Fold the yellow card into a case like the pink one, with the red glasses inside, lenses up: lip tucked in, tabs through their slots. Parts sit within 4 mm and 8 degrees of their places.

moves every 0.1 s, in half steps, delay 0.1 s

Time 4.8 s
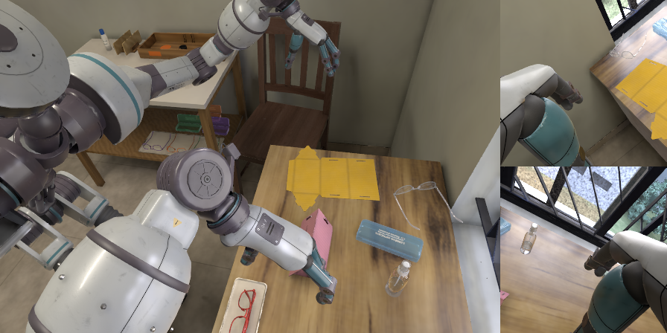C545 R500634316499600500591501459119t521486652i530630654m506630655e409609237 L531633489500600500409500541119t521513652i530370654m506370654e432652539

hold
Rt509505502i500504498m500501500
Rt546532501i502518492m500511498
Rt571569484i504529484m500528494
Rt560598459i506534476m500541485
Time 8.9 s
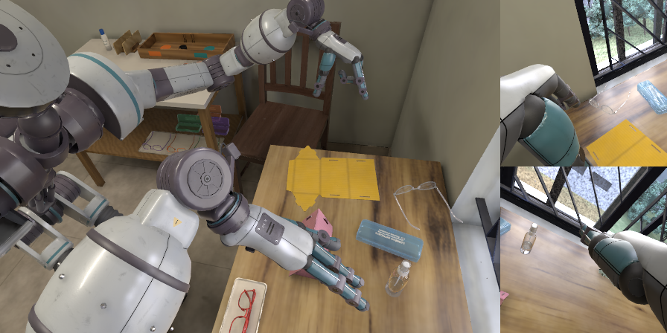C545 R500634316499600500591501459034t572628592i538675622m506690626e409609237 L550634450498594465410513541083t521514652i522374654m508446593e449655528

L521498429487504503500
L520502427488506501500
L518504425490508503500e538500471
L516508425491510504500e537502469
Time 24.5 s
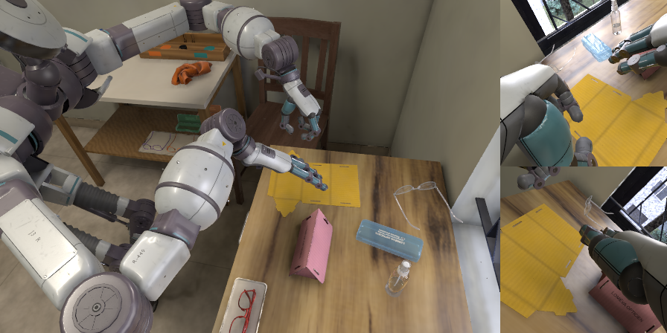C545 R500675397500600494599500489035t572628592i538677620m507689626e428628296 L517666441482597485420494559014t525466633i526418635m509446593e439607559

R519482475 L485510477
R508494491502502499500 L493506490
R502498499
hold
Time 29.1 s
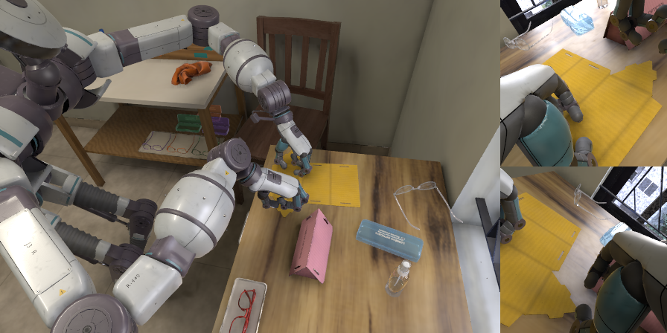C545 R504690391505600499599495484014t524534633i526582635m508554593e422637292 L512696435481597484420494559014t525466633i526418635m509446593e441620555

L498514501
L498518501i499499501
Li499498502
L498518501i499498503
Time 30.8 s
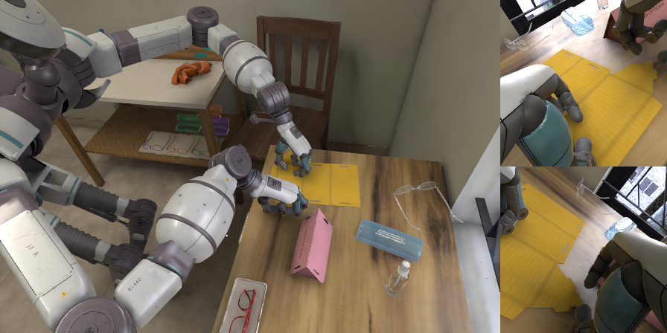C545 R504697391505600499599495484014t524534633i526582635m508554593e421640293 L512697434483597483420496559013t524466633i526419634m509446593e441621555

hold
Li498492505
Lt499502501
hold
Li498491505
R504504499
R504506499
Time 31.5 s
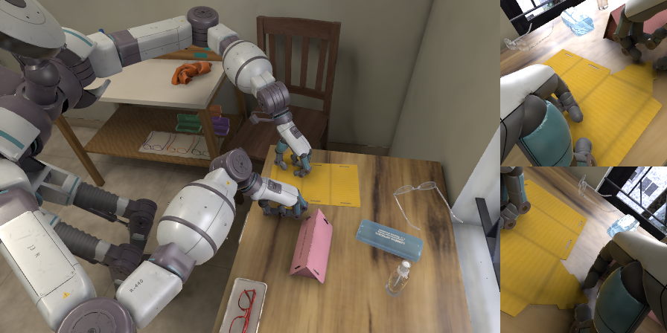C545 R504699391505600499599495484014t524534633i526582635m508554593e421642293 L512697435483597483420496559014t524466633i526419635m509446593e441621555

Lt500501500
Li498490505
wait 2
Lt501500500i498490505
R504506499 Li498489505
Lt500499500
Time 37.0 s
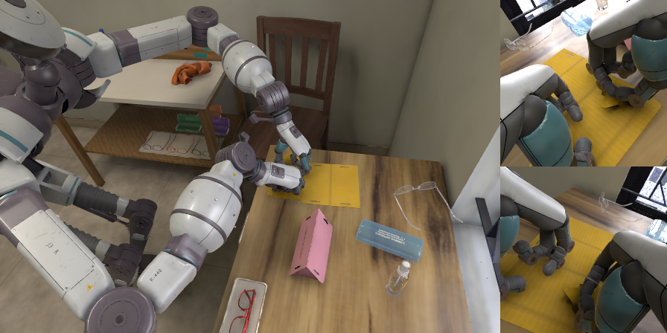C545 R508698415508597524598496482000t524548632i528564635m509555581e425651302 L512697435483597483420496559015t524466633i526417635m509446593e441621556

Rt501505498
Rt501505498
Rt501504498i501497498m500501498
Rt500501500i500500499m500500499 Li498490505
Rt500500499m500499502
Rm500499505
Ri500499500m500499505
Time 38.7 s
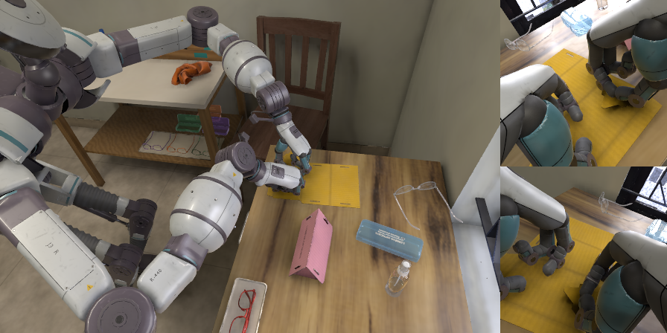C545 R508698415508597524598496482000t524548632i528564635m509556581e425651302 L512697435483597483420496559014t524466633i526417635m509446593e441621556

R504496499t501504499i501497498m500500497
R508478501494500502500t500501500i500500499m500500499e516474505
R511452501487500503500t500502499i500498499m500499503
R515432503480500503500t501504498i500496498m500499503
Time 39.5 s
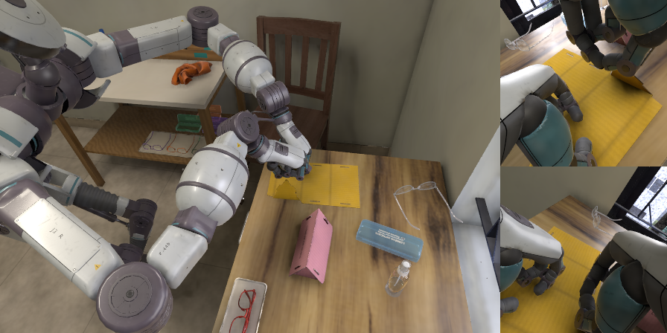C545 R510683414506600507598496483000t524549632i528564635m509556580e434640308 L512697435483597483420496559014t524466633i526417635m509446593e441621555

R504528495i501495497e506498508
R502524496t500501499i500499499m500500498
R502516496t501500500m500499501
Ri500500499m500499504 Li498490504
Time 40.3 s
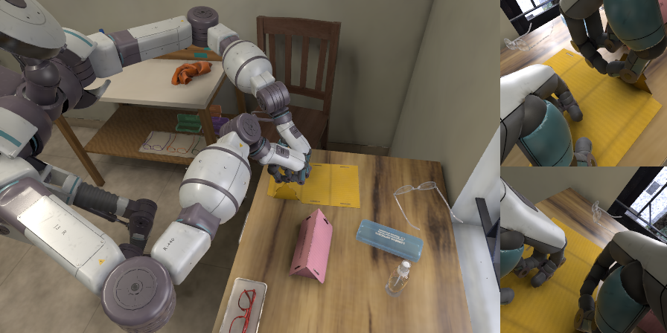C545 R510687413505600501598496483000t524548633i528565635m509555584e436639310 L512697435483597483420496559014t524466633i526417635m509446593e441621556

R499502486498502501500
R498504484497502500500
R499504488497502500500 Li498491505
hold
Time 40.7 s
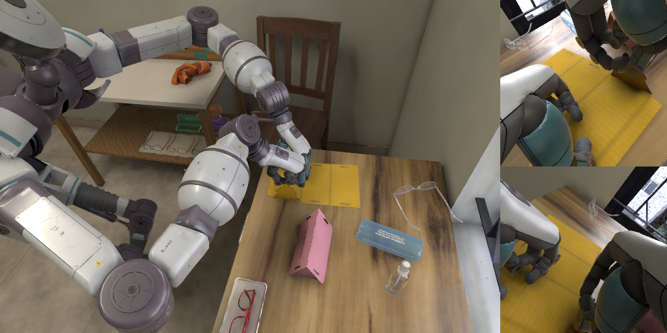C545 R510687410505600500598495482000t524548633i528565635m509555585e435639308 L512697435483597483420496559014t524466633i526417635m509446593e441621556

R503502498i500498499
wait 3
R502504499
hold
R502502496
R502502496
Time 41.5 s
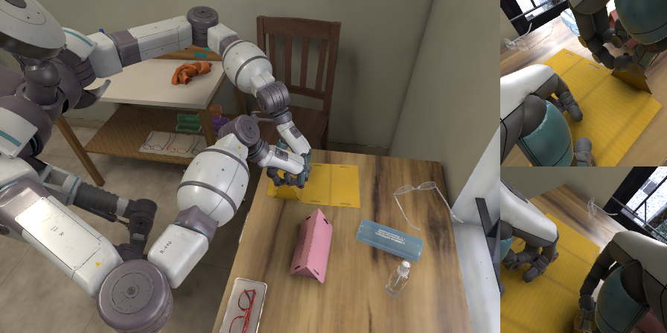C545 R509687410505600499598495482000t524548633i528564635m509555585e435639308 L512697435483597483420496559014t524466633i526417635m509446593e441621556

Li498491506
hold
hold
L500508500501500502500
L500498503500500500500
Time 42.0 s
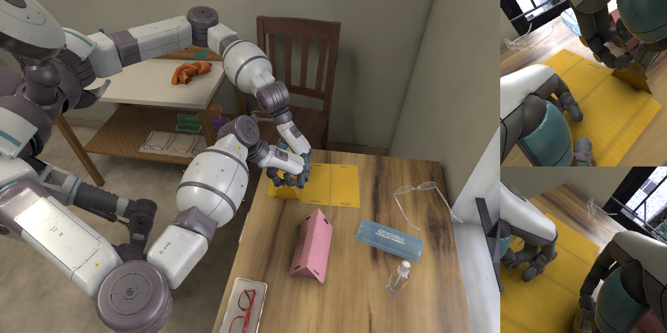C545 R509687409505600499598495482000t524548633i528564635m509555585e434639308 L512697435483597483420496559014t524466633i526417636m509446593e441621556

R504502502501500502500 L502492506i498491504
R503502508503500500500 L503492510501498502500
R503502518507498500500 L504488522504494499500i499498500
R505502524510494500500 L506484534506488495500i500502499
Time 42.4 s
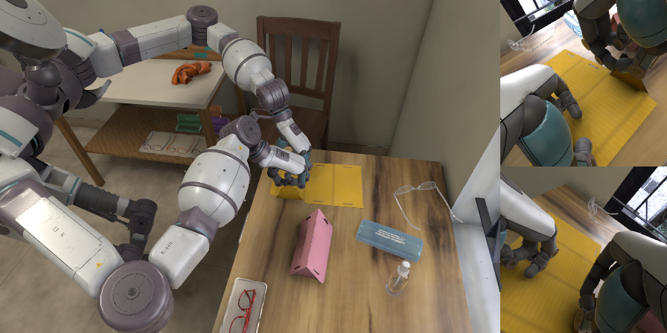C545 R510688410504600501598496482000t524548633i528564635m509555585e435639308 L512695436483597483419496559019t524466633i524409640m509446593e440621557

R507502525512488503500 L506484541508480491500i501507496
R509504521514480505500 L507490545510474490500i501507496e483482521
R511508517513472507500 L505494546513472490500i501505497
R511512511513466510500e488496481 L506494548513472490500
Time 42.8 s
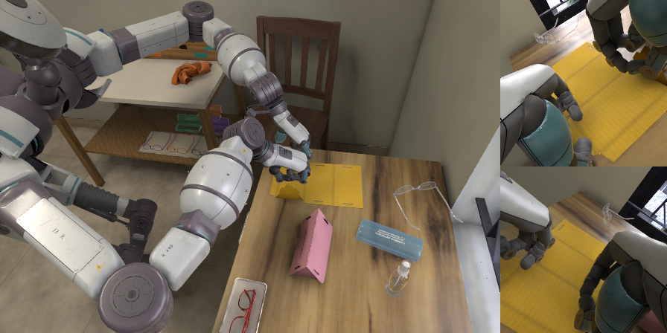C545 R511688415502600508600499490000t524548633i528564635m509555585e434641308 L514692444490599487412498548015t524466633i525415636m509446593e437618561

R510512510514464512500 L508496547514470489500
R512510509514464512500 L508498547513472487500
R510512510511464511500 L506502538511476489500
R510514510511466511500 L505510529510480493500
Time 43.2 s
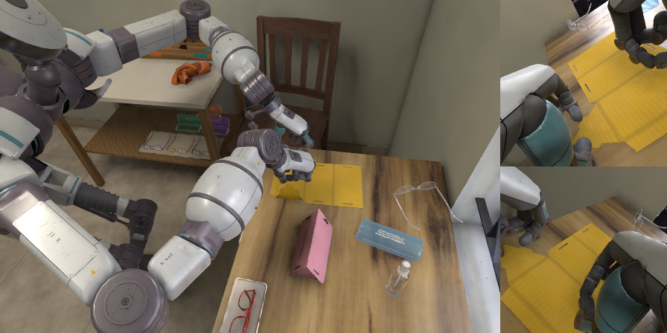C545 R513690418491598516599507515000t524548633i528564635m509555585e432640305 L516691454500600494404502528014t524466633i526417635m509446593e434617565

R509520508512472509500 L503514518506488495500
R508524504509482506500 L502514509503494498500e500500500
R504524502504490502500
R501518502 L500502500
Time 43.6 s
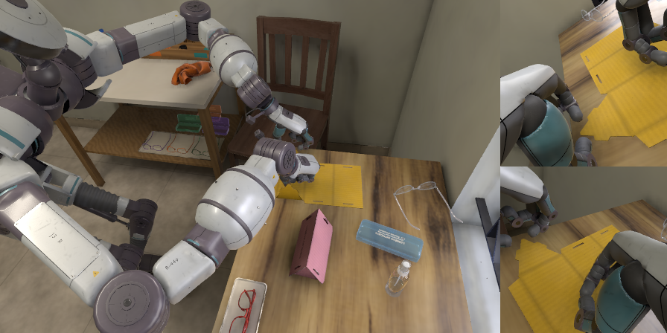C545 R514694420481596520593511535000t524548633i528564635m509555585e432642306 L517694459504600499402504519014t524466633i526417635m509446593e433619565

R498512501
R500504500
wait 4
R497500500
R496498501
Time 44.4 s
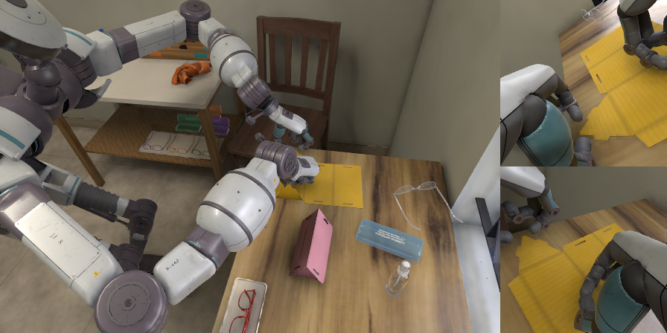C545 R514697420481596520593511536000t524548633i528564635m509555585e432644306 L517694459504600499402505518014t524466633i526417635m509446593e433618565

hold
hold
hold
R503502500
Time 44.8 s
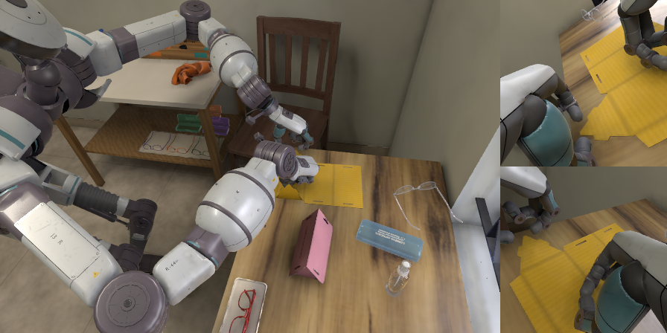C545 R514696420481596520593511536000t524548633i528564635m509555585e432644306 L517694459504600499402505518014t524466633i526417635m509446593e433618565

R510506500
R516512501
R513514500
R506516498
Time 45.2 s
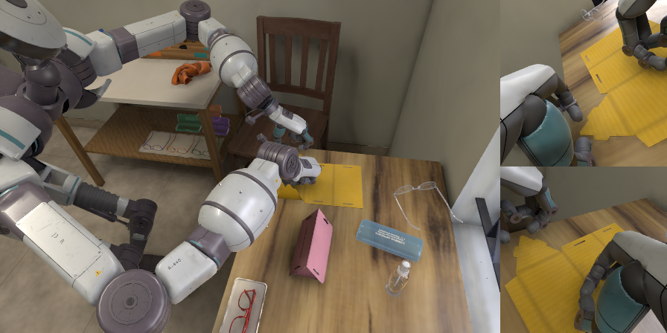C545 R516698420481596520593511536000t524548633i528564635m509555585e432644307 L517694459504600499402505518014t524466633i526417635m509446593e433618565

R502514499500502500500
R499514498
R499516498t501503499m500500501
R499520498t501505498i501496498m500500499
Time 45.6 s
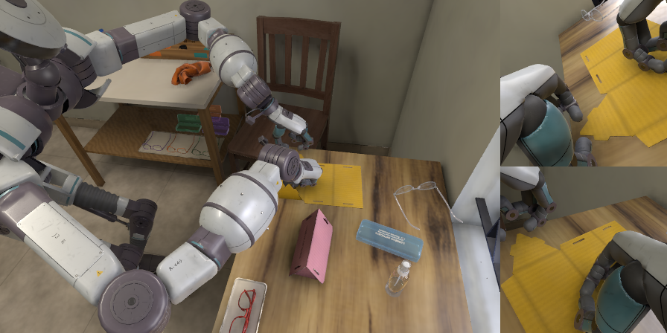C545 R516700420481596520593511536000t524548633i528564635m509555585e432645307 L516694459504600499402505518014t524466633i526417635m509446593e433618565

R499522498t501506498i501495498m500500497
R497524500m500500496
Rm500500496
Rm500501497
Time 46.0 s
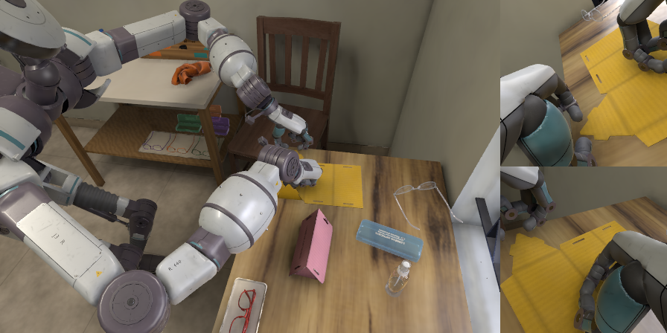C545 R516700420482596520593510536000t524548632i528563634m509555582e432646307 L516694459505600499402505518014t524466633i526417635m509446593e433618565

L503502500
hold
R497524500
R497526500 L510508500
R497528500 L518514501
L517518499
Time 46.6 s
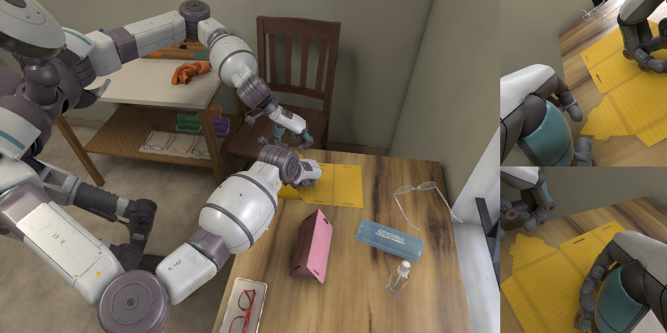C545 R516700420482596520593510536000t524548632i528563634m509556580e432646307 L517694459505600499402505518014t524466633i526417635m509446593e433618565

L511518501
hold
hold
hold
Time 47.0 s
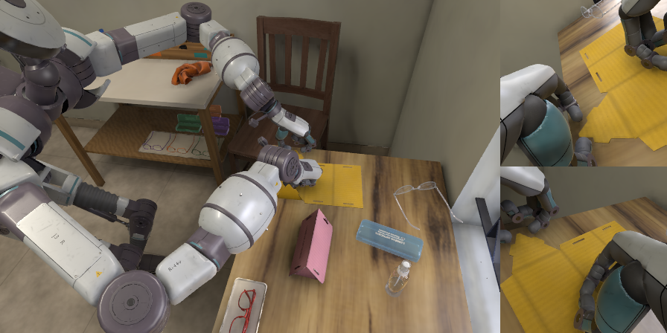C545 R516700420482596521593510536000t524548632i528563634m509556580e432646307 L519697459504600499402505518014t524466633i526417635m509446593e434620564

hold
L504504499
hold
L504506499501500502500
L504508499
L504512499
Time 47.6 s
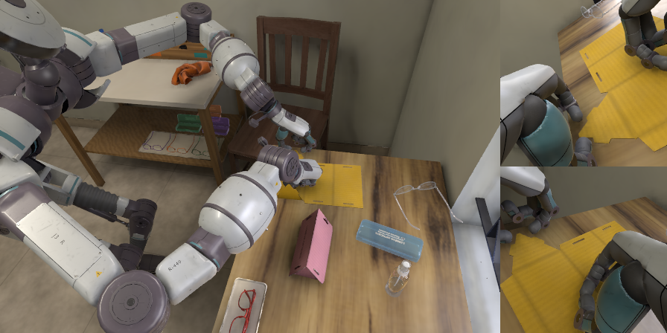C545 R516700420482596521593510536000t524548632i528563634m509556580e432646307 L519697459504600499402504518014t524466633i526417635m509446593e434620564

L504512499
Lt500502500i500501500
Lt501499499i501503499m500500499
L503508500t501497499i501505498m500501496
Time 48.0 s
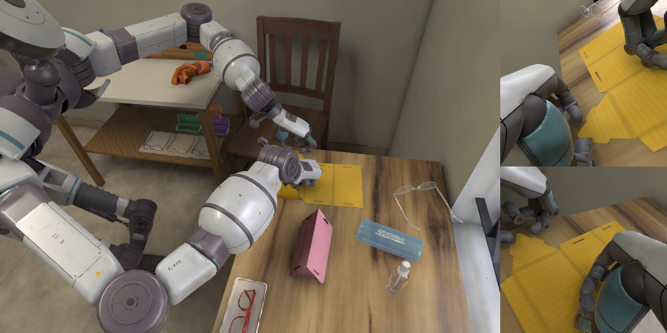C545 R516700420482596521593510536000t524548632i528563634m509556580e432646307 L519697459504600499402504518015t524466633i526417635m509446593e435620563

R497530500 Lt501495499i501506498
Lt501495499m500500496
Li500503500m500500496
Lt500497500i500503500m500500496
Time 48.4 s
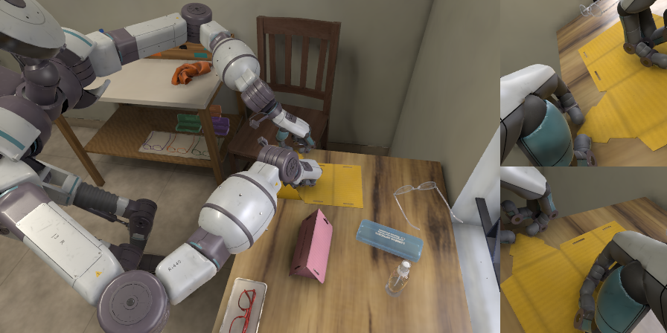C545 R516700420482596521593510536000t524548632i528563634m509556580e432646307 L519698459504600499402504518007t525462631i527424633m509446588e435620563

Lt500496500m500500496
Lt500496500i500503500m500500496
Lt500495499i500504499m500500496
Lt501495499i501504499m500499497
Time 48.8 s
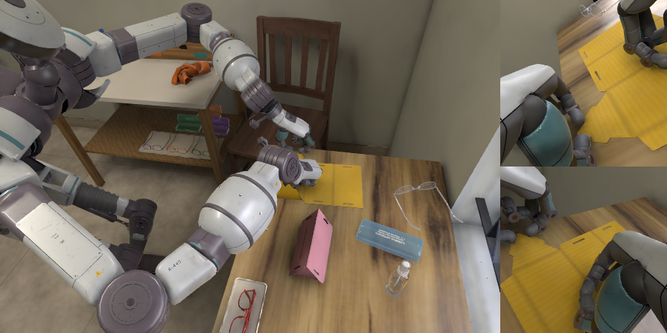C545 R516700420482596521593510536000t524548632i528563634m509556580e432646307 L519697459504600499402504518005t524461632i527425634m509446582e434620563

Lt501494499i501505499m500499498
L504504499m500499498
Lm500499499
Lt501494498
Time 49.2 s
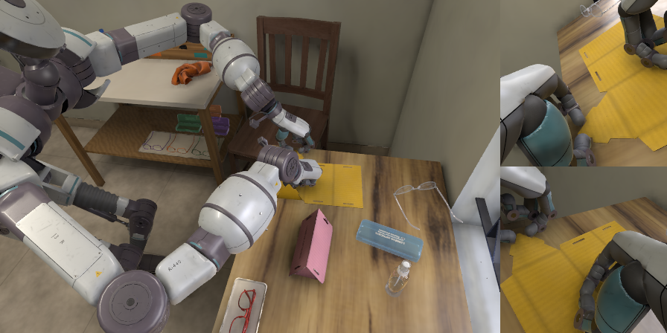C545 R516700420482596521593510536000t524548632i528563634m509556580e432646307 L519697459504600499402504518006t524461633i527425635m509445579e434620563

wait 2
L504498499
L504492499
L504484495t501493498i501506498
L504478492
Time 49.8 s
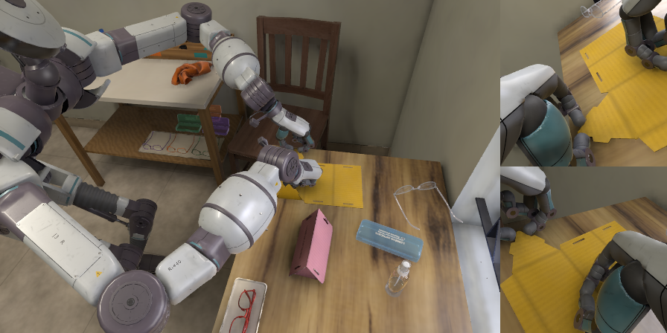C545 R516700420482596521593510536000t524548632i528563634m509556580e432646307 L519696459504600499402504518004t524460633i527427634m509444579e434620563

L503472485
L501468479
L500470470t501496499i500501499m500500501
L498474464m500501503e518484481
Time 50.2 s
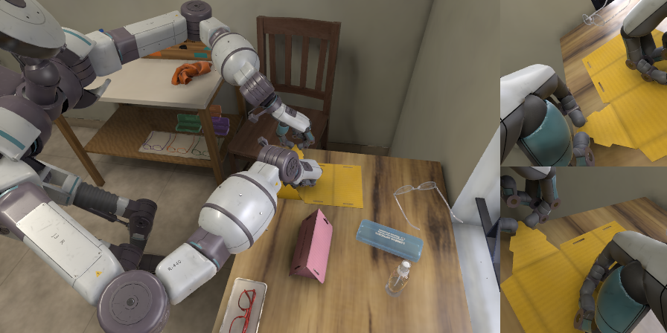C545 R516700420482596521593510535000t524548632i528563634m509556580e432646307 L519690457504600499402504518001t524458633i527428634m509444579e435618563

L496482458e522486476
L496492455m500501503e522496476
L497502457497500502500t501498499i501503499e519504478
L496510458494500502500t501497499m500500501e517508479
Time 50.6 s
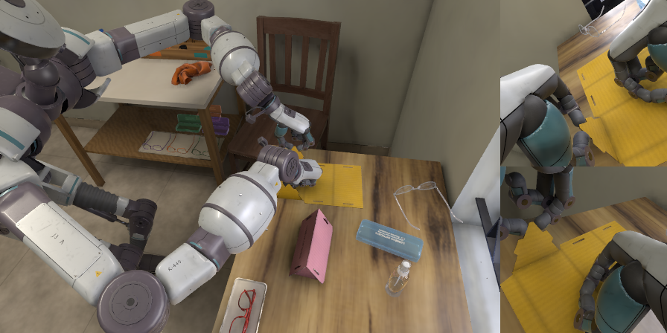C545 R516700420482596521593510536000t524548632i528563634m509556580e432646307 L518685450504600499402504518000t524457632i527428634m509445582e439616559

L496514462488500501500t500497499i500503499m500499499e509512488
L495520464484500502500t500499500i500501500m500499498
L497526470481500505500t500499500i500501500m500499498
L498530474481500505500t500498500i500502500m500500498
